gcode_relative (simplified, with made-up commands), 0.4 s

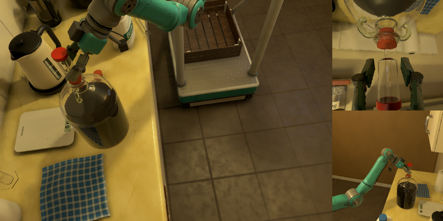R 929 -618 1261, 23 -71 -67, 95 30 0, 48. Camera 1387 -381 1771, -50 -1 -87, 12 99 -7

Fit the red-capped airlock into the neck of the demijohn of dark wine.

G91 G1 X-15.0 Y47.4 Z4.4 A0.0 B0.0 C0.0 S96.0
